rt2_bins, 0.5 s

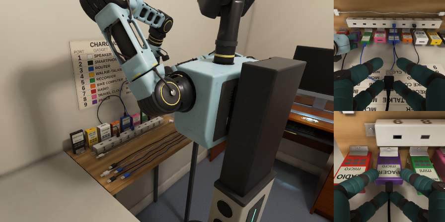R 552 -119 103, 41 6 -91, -15 99 0, 27, tips 19 -22 131, 19 22 131, -19 8 130, -19 -9 130. L 419 39 356, 40 6 -92, -15 99 0, 17, tips 19 17 132, 19 -16 131, -19 -15 131, -19 13 130. Base. Camera -322 557 579, 68 -60 -42, -65 -76 5

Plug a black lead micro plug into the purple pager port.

0 128 128 129 128 128 128 192 128 128 128 128 128 128 128 137 131 128 118 131 128 128 128 128 128 128 216 128 128 128 128 128 128 128 128 128 128 128 128 128 128 128
